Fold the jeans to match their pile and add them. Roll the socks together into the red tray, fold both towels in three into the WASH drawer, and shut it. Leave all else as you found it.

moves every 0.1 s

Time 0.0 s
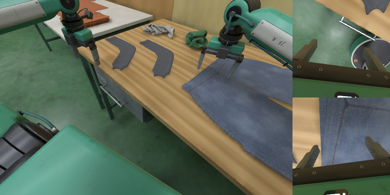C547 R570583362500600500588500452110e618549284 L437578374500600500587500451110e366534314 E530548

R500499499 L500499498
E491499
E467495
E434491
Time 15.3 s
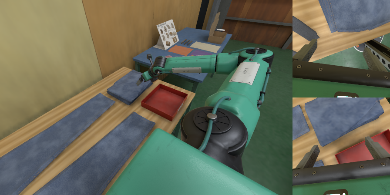C541 R497623427462578550578498563110e599557360 L353581183508598518590485542110e404548101 E445542

R505501489498504499500 L501501504507517499500
R505501489498504499500 L501501503506517499500
R505501490498503499500 L502501504506517499500
R505501490498503499500 L502501504507517499500
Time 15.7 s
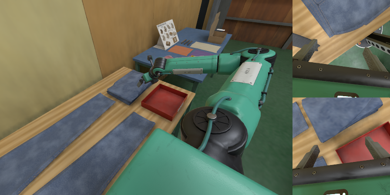C541 R499623423465580549581499559110e600556359 L353582185515596524597481517110e404548101 E445542

R505501490498503499500 L502501503507517499500
R504501489499503499500 L502501503507517499500
R504501489499503499500 L502500503506517499500
R505501490498504499500 L501500503506517499500
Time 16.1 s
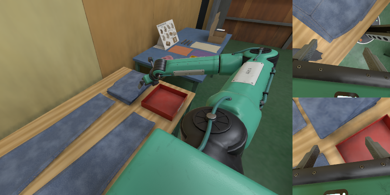C541 R500624419468581549583499556110e601556358 L354583187522593528598479493110e403545102 E445542

R505501490498504499500 L502501504506517499500
R505502490498503499500 L502501503507517499500
R505502490498503499500 L502500503507516499500
R505501489498504499500 L502500502507516499500
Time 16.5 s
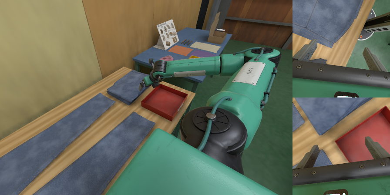C541 R502625414473583548586499551110e602555357 L354583188532590531591480464110e401541104 E445542

R505500489499503499500 L502500503506517499500
R505501490499503499500 L502501503506517499500
R505502490498503499500 L502501503507517499500
R505502490498503499500 L502501502507516499500
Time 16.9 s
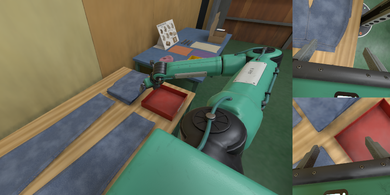C541 R504626410476585547589499547110e603555356 L355584190541586530579483441110e399537108 E445542

R504501490498503499500e503504499 L502500502506516499500
R504500491499503500500e500504499 L502500502505514500500
R503500493499503500500 L502500501504511500500
R503501494 L501500500503508500500
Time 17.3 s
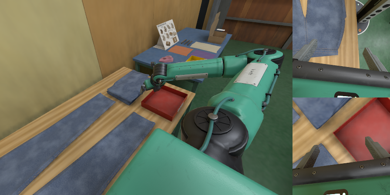C541 R506627407479586547590499543110e604556355 L355584191547584527566487426110e396534111 E445542

L501499500502504499500
R502500498
L501499499500500500500
R501499499
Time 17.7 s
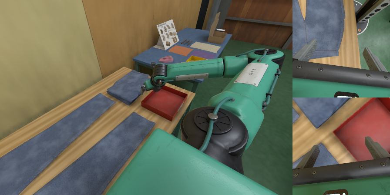C541 R506627407479586547590499543110e604556355 L355584191548583527564487424110e396534112 E445542

R499498500499501500460 L500500500500500501460
R489497502498504500460 L494504506499499502460
R477495505496508500460 L487507512497498504460
R464494507494512501474 L478510520496498506469
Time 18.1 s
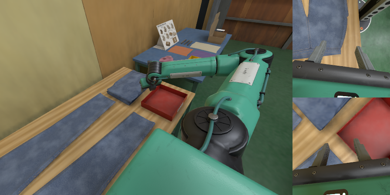C541 R501626408482587545593500537058e599557360 L352586194546585526566488425069e393531115 E445542

R457492509492514501500 L473512524495497507500
R454491509492515501500 L472514526495496507500
R454491509492516501500 L473514525495496508500
R454490508492516501500 L472513525495497509500
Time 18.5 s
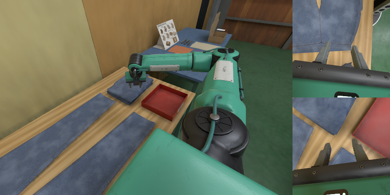C541 R480622412491593536599505513050e580562373 L339593205535592520570489430050e387523128 E445542

R454489508492516501500 L472512525495497508500
R455490508492516501500e445501520 L472513525495496508500
R454490508492516502500e445501516 L472513525495496508500
R453489508492515502500e443501513 L472513524495496508500
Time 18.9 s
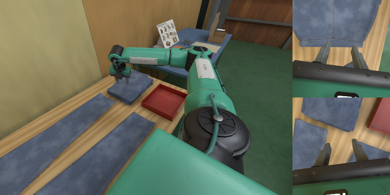C541 R463619415496596527599506492050e557563381 L328598215525596515574491434050e380519144 E445542

R453491507492515501500 L473512524496497508500
R454490507492516501500 L472512525496497508500
R454490507492516502500 L472512525495496508500
R454490508492515502500 L472513525495496508500
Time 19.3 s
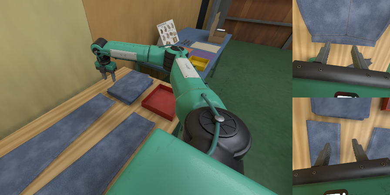C541 R441615418500599513594505466050e534564383 L315605227513599508579495439050e375519160 E445542

R454490508492515501500 L473512525495497508500e488515540
R457490507493514501500 L475511522495497508500
R461490506494513501500 L478510519496497507500
R470492504496511501500 L483507515497498506500
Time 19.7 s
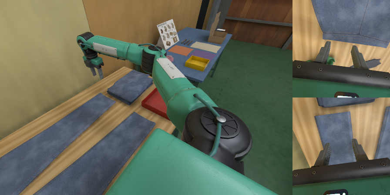C542 R423611421501600502585501448050e510563380 L304610236503600502582499442050e371524175 E445542

R478494502497508501500 L488505512498498504500
R489496501 L494502506
L499500501500500501500
hold
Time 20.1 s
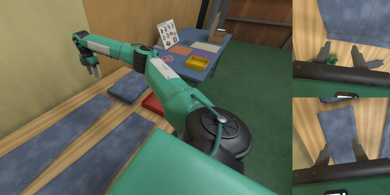C542 R418611422500600500582500443050e501562377 L302611238500600500582500443050e370526180 E445542

hold
hold
hold
L501499499
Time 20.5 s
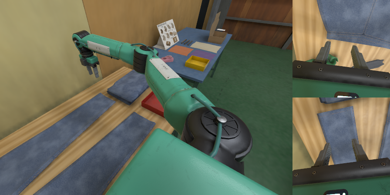C542 R418611422500600500582500443050e501562377 L302611238500600500582500443050e370526180 E445542

R501499500
hold
hold
hold
B503500500
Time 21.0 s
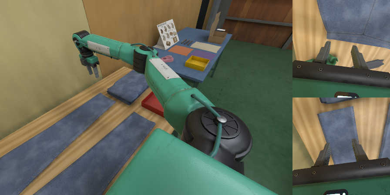C542 R418611422500600501582500443050e501562377 L302611238500600500582500443050e370526180 E445542

B512500500
B525500500
B535500501
B538500501
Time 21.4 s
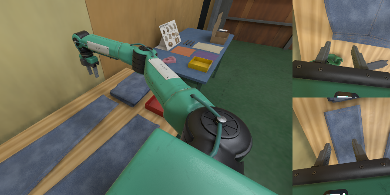C541 R417610423500600501583500443050e499562378 L301610239500600501582501443050e368526182 E445542

B535500500
L504496497 B526500500
B513500500
hold
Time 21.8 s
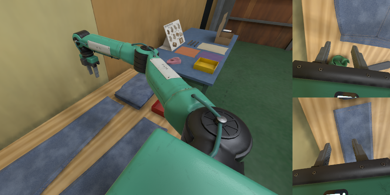C542 R419611422501600500582500443050e503562377 L303611238500600500582500443050e372525179 E445542

hold
hold
hold
hold
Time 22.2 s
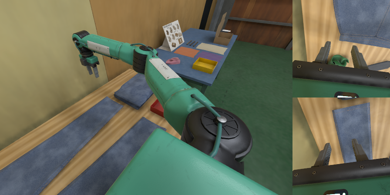C542 R418611422500600500583500444050e501562377 L302611238500600500582500443050e370526180 E445542

hold
hold
hold
hold
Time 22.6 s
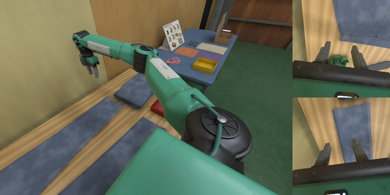C542 R418610422500600501582500443050e501562377 L302610238500600500582500443050e370526180 E445542

hold
R500501499 L501501500
R501504499e494506498 L501504499e499509505
R502510499e495512498 L502510499e499516504
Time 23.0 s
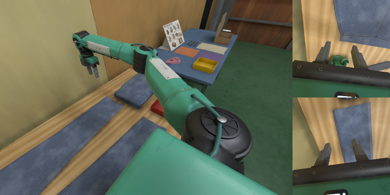C542 R418611422500600500582500443050e501561377 L302611238500600500582500443050e370525180 E445542

R502517499e495519498 L501517499e499523504
R501523499e494523498 L501523500e498527505
R501528499e494526498 L501528499e498529505
R501526499e494526498 L501526499e498528505
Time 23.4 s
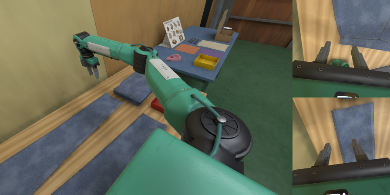C542 R418612422500600500583500443050e501561377 L302612238500600500582500443050e370525180 E445542

R501522499e495524498 L501522499e498526504
R501517498e494520498 L501518499e499523504
R501516498e494519498 L502517499e499523504
R501518499e494520498 L501519499e499524505
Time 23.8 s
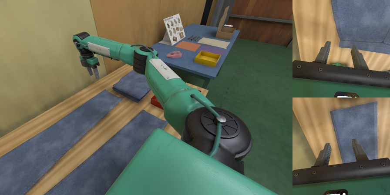C542 R418612422500600501582500443050e501562377 L302612238500600500582500443050e370525180 E445542

R501520499e494522498 L501520499e499525505
R501521499e494522498 L501520499e499525505
R501520499e494522498 L501520500e499525504
R501519499e495521498 L501519499e499525504
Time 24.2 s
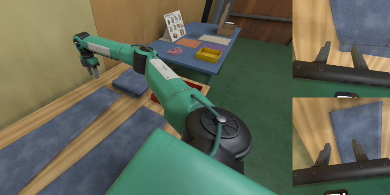C542 R418612422500600500582500443050e501562377 L302612238500600500582500443050e370525180 E445542

R501517499e494521498 L501517499e499524504
R501514499e494520498 L501514499e500522504
R501508499 L501508499e500515504
R501501499
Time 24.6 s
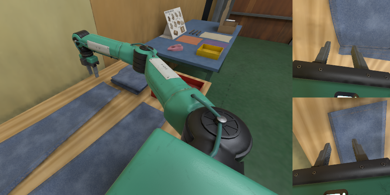C542 R418610422500600501582500443050e501562377 L302610238500600500582500443050e370525180 E445542

hold
hold
hold
hold
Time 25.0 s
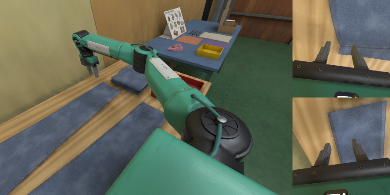C542 R418610422500600501582500443050e501562377 L302610238500600500582500443050e370525180 E445542

E508502
E530506
E562511
E596517
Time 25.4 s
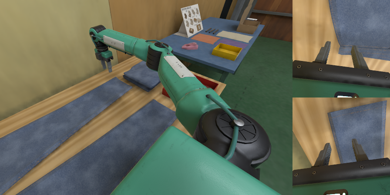C543 R447610433500600500573500432050e522561376 L305610268500600500573500432050e364525201 E453544

E623522
E637525
E636525
E621522
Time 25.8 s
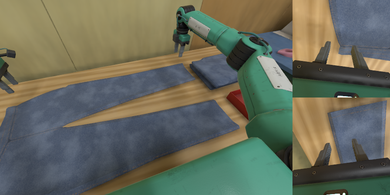C549 R563608432501600500526500403050e597559345 L355608368500600500526500403050e370523279 E485549

E592517
E555510
hold
hold
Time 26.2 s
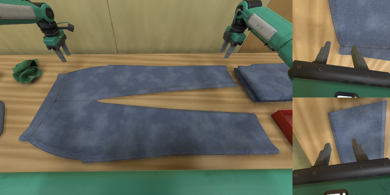C552 R610607412501600500502500400050e622558319 L393607400500600500501500400050e385522311 E500552

hold
hold
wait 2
L498495488
L495491476
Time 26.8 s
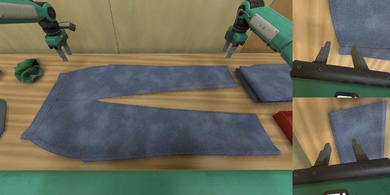C552 R611607411501600500501500400050e622558318 L394607399500600500501500400050e385521310 E500552

L491486465
L489484458
L489483455
L489483455
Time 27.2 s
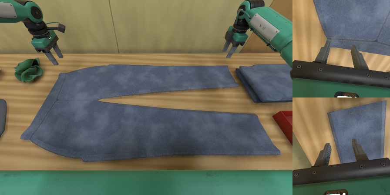C552 R611607411501600500501500400050e622558318 L390601384500600501501501400050e374513296 E500552

L489483455e478486464
L489484455e480488464
L489483455
L489483454
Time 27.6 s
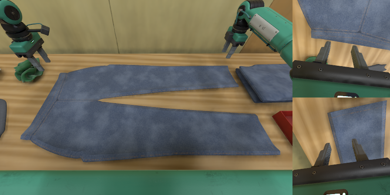C552 R611607411501600500501500400050e622559318 L386595367500600501501501400050e364508279 E500552

L488483455
L489483455
L489483455
L489483455e483508458
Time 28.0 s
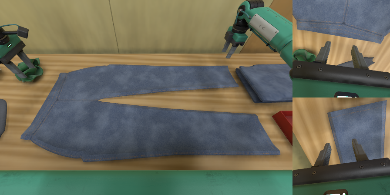C552 R611607411501600500501500400050e622559318 L381587347500600501500501400050e355509259 E500552

L488483454
L489483455
L490484458
L490486462
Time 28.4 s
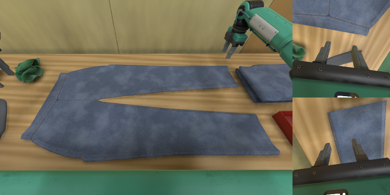C552 R611607412501600500501500400050e622559319 L377581329500600502500502400050e347518240 E500552

L492489470e495512475
L494491477
L497494486
L499497494499500500500
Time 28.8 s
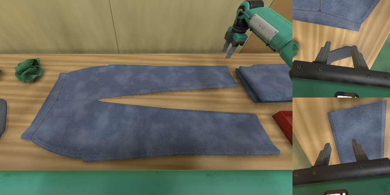C552 R611607412501600500501500400050e622559319 L375577320500600501500501400050e346522230 E500552

hold
hold
L500499499500499500500
L498499499500499499500
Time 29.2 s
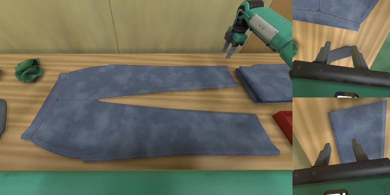C552 R611607412501600500501500400050e622559319 L375577320500600500501500400050e346522230 E500552

L496501500501498498500
L493503502502497497500e496512501
L490505504502496496500e494518501
L488506506502495495500e493523502
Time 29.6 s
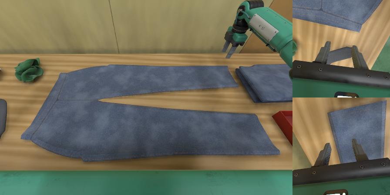C552 R611607412501600500501500400050e622559319 L373578321504600502504502400050e344526230 E500552

L487509508502494494500e492527503
L486511510503493493500e492532505
L487514512503493492500e492537506
L488518515502493492500e493541512
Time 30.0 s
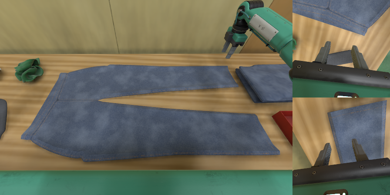C552 R611607412501600500501500400050e622559319 L366584326515599507515505401050e341539230 E500552

L491520519502494491500e494543517
L495522523501495491500e496544522
L500523528501496491500
L505524532500496492500e501543534
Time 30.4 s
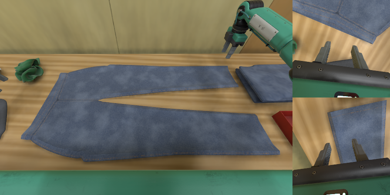C552 R611607412501600500501500400050e622559319 L364593336527596510523504403050e340555239 E500552

L511522535500497492500e505539539
L518519540500499493500e509535546
L524517543499500494500e512528549
L528513545499501496500e516522554
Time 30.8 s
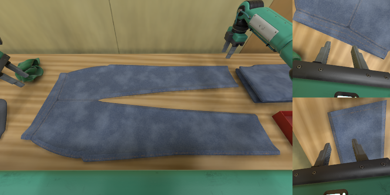C552 R611607412501600500501500400050e622559319 L370602353537592510525500403050e343569256 E500552

L531507545499502498500e519515555
L535502545499503500500e522508556
L536497543499504502500e524499555
L533495540499505504500e525493551
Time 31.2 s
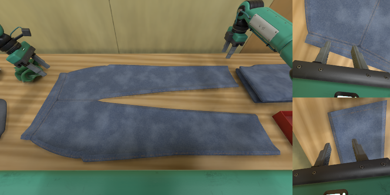C552 R611607411501600500501500400050e622559318 L383604372539592506521497402050e351573278 E500552

L529493538500505507500e526488548
L522493534500506510500e526483543
L516491530500507512500e526481538
L509490525500507513500e525480534
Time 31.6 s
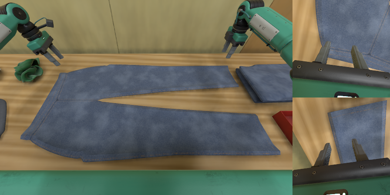C552 R611607411501600500501500400050e622558318 L393601387527596501512498401050e361566296 E500552

L505489522500506513500e524481529
L502487519500506513500e523480526
L501486515501505512500e519480521
L500486512501503510500e517483515
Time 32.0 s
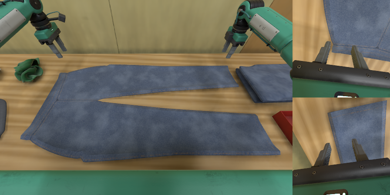C552 R611607411501600500501500400050e622558318 L394596396509600500504499400050e369557305 E500552

L500487509501502508500e514487513
L499490506500502505500e512491510
L500494503500501503500e509494508
hold
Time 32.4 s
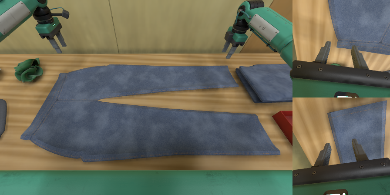C552 R611607411501600500501500400050e622559318 L394592399501600500501500400050e373552309 E500552

hold
hold
hold
R500506500 L500510500
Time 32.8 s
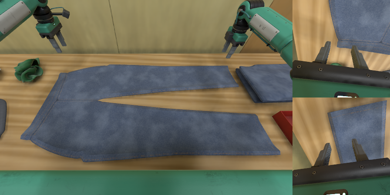C552 R611607411501600500501500400050e622558318 L394592399500600500501500400050e373552309 E500552

R500513501 L500522500
R500520502 L500534501
R500523503 L499539502
R500525503 L499542502
